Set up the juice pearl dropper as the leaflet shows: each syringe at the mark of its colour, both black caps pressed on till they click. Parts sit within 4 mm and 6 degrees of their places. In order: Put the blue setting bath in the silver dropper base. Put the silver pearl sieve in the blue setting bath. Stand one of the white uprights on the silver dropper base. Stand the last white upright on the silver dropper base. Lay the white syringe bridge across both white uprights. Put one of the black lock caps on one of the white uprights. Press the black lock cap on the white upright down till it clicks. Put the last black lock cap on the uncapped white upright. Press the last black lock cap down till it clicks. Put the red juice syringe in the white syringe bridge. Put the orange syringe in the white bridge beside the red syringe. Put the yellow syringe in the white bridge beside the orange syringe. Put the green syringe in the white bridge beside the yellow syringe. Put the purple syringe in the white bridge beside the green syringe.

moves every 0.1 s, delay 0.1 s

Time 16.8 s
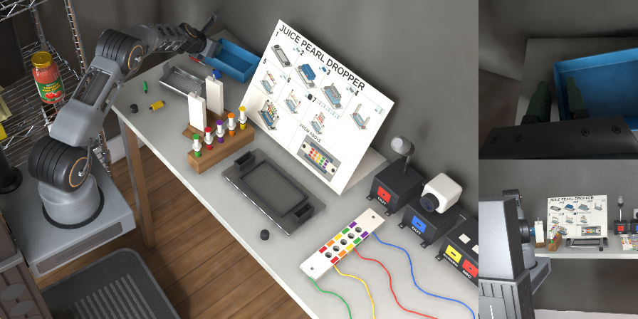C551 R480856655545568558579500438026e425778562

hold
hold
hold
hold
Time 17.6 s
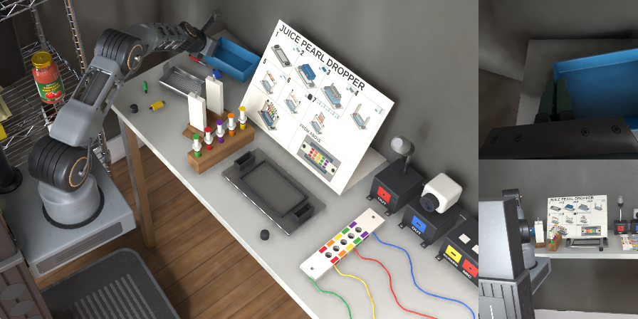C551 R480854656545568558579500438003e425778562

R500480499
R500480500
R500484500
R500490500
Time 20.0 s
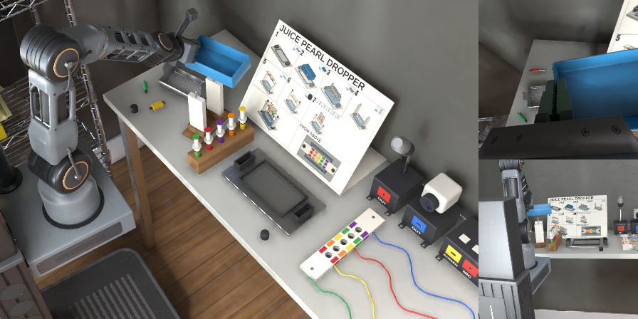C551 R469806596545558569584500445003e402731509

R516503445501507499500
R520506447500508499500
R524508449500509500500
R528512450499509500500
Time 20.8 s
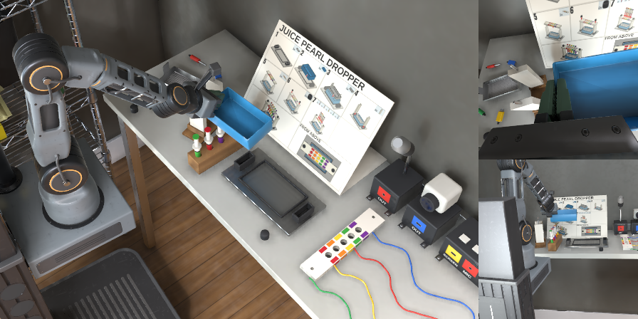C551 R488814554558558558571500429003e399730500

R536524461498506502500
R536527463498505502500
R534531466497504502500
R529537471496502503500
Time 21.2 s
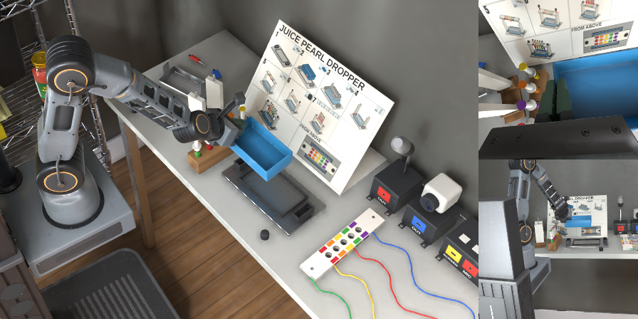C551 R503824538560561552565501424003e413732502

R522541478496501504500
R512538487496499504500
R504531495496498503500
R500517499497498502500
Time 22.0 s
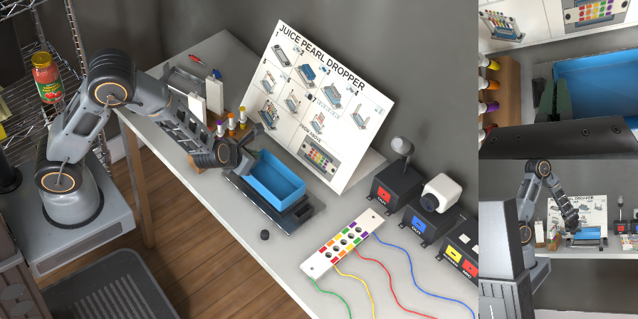C551 R510843530555568549566500425003e433741501

R503510513500499499500
R503515512
R501517506
R500514501
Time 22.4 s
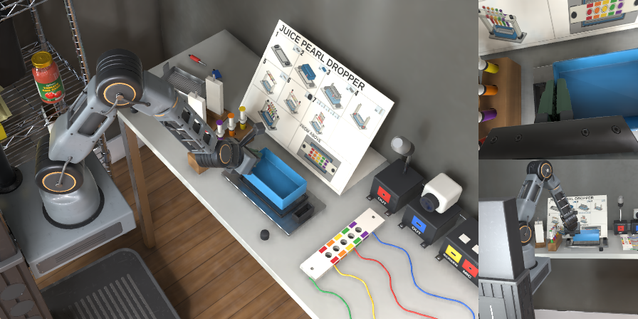C551 R511848534555568549567500426003e436743503

R500510500
R500508500
R500508500
hold
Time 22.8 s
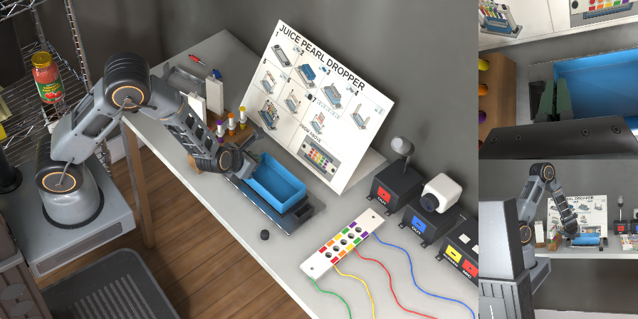C551 R511852534555568549567500426003e440746504

hold
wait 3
R500501500
R500502500
R500502500
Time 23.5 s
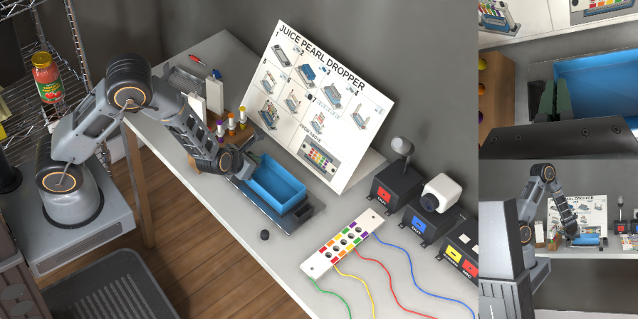C551 R511853534555568549567500426003e441747504

R500500500
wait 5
R500500500500500500512
hold
hold
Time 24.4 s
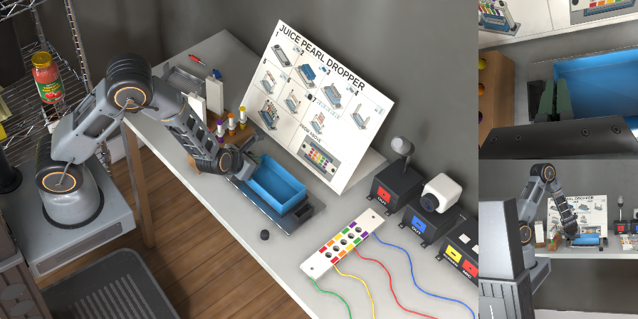C551 R511853534555568549567500426003e441747504

hold
hold
R499492498
R497479496
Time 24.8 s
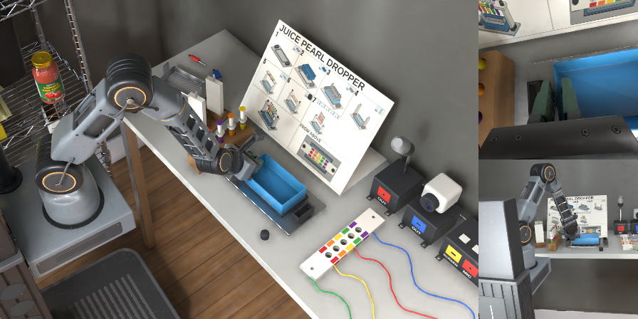C551 R511853534555568549567500426015e441747504

R492465500501500499500
R488456507502501498500
R484455519502500498500
R481460530501498499500
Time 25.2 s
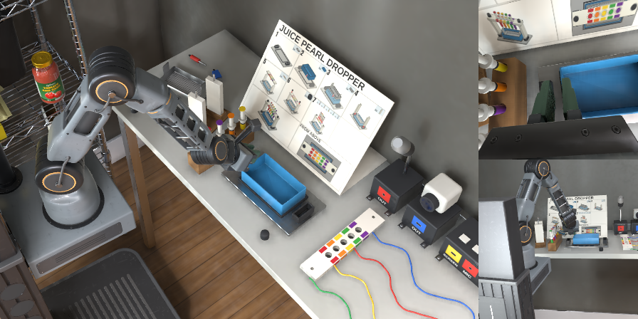C551 R508841535556566550567500425015e430739503

R479467538500496500500
R478471542499496501500
R476476543499496501500
R474479544500496501500
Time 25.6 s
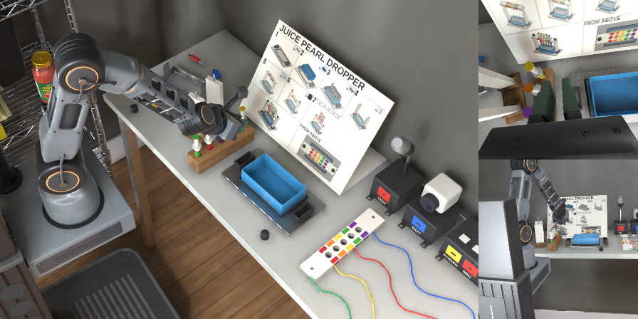C551 R499826549554566552570499428015e415733505

R472484545500496501500
R472487545499496501500
R470490545499495501500
R469494545499495501500
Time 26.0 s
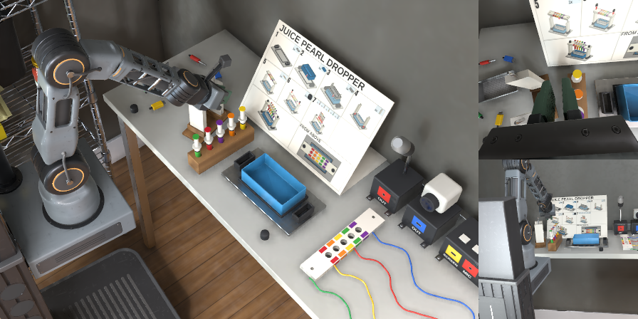C551 R488818568551567554573499432015e407731506

R467498545500496501500
R466502544500497501500
R465505542499497501500
R465508541499497501500
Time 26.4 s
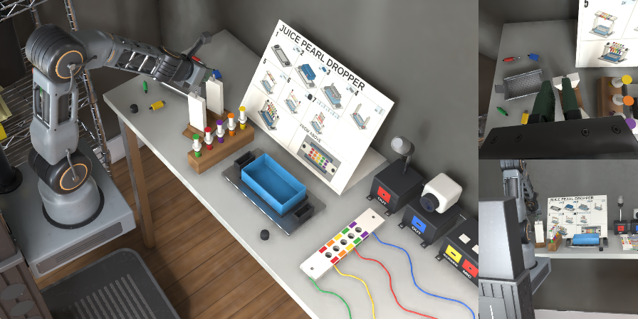C551 R474817587547569556577500436015e405732510

R464512540500497501500
R464516539
R465519538501498500500
R465522537501498500500
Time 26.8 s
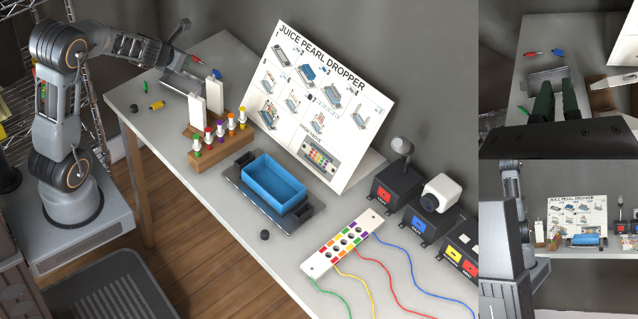C551 R459822604544570556579499439015e405734519

R467526535500497501500
R470529533499496501500
R478528528499497501500
R488525521499499501500
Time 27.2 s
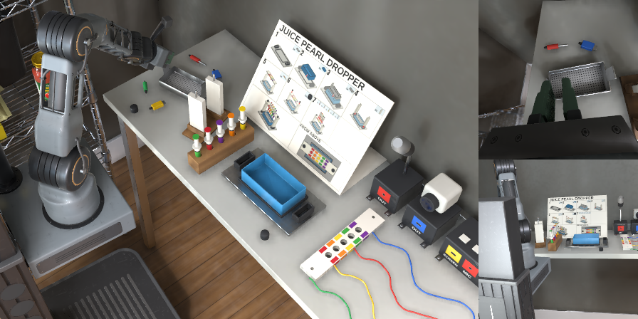C551 R445833619541570558582500442015e405739533

R496517512499500501500
hold
hold
hold
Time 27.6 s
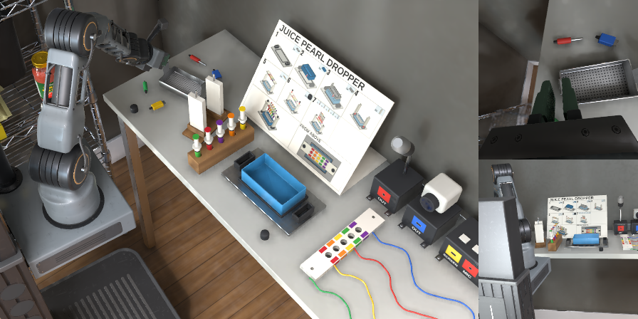C551 R442841625540571557582500443015e405744540

hold
hold
R501499500
hold
hold
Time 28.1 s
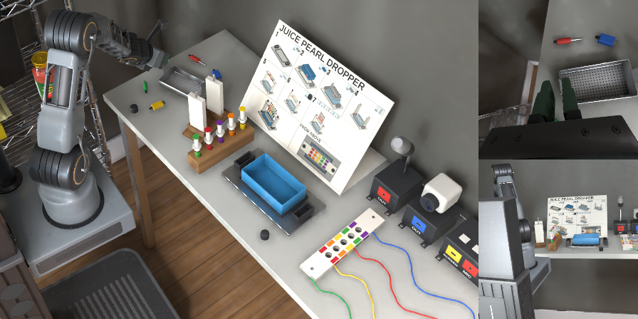C551 R442840625540571557582500443015e405743540

R500502501500500500515
R502510504500499501500
R505518508
R507520509
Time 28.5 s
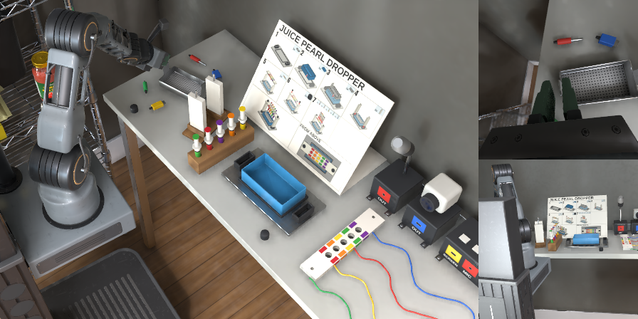C551 R442842626539572558582500443015e406744541

R505517509
R503510505
hold
hold
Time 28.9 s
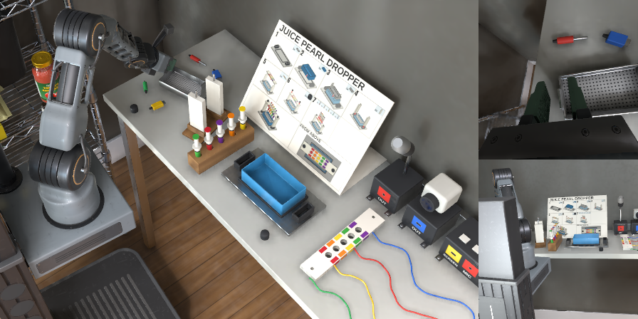C551 R445849629539572558583500444030e408749547

hold
hold
hold
R500500500500500500470
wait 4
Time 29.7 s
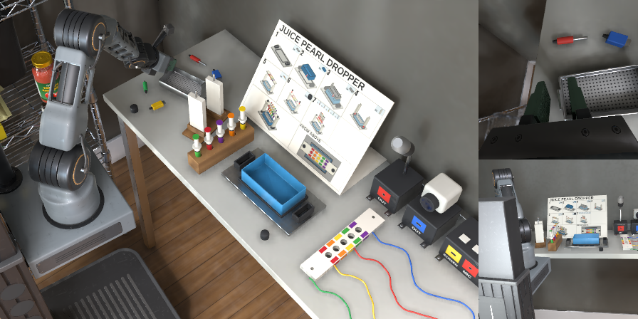C551 R445849629539572558583500444025e408749547

hold
hold
hold
R500493500
